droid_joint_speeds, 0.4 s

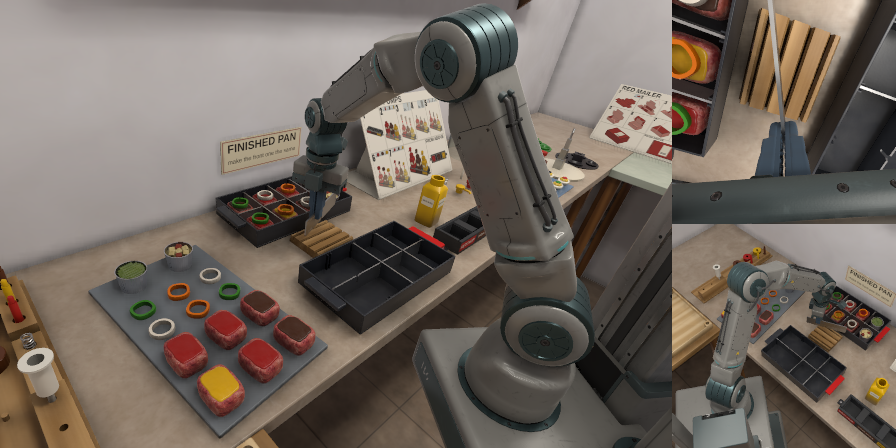R joints 33 29 -29 102 17 53 51, 343 -414 110, 0 0 -100, -86 51 0, 2. Torso joints 503. Base. Camera 473 369 578, -19 -83 -53, -98 15 12

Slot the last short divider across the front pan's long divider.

[-0.03, -0.31, 0.10, 0.43, -0.20, -0.20, -0.55, 1.00, 0.000, 0.000, 0.000, 0.000]
